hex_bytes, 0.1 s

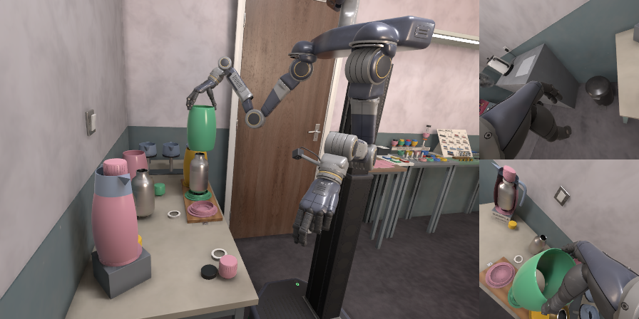R -171 135 1259, 0 100 -1, -88 -1 -47, 96, tips 14 -19 120, 21 110 122, 4 109 124, -12 104 122, -28 102 103. L 193 345 556, 1 100 0, 58 -1 81, 58, tips 15 -10 124, 24 -84 125, 6 -84 125, -10 -40 66, -21 -39 59. Base. Camera 635, 2 29 96, 100 -8 0

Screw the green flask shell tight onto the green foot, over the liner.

74C7D68AB80080080000080080080080080080080080080080080080080080080080080080080080080062F800800800800800800800800800800800800800800800800800800
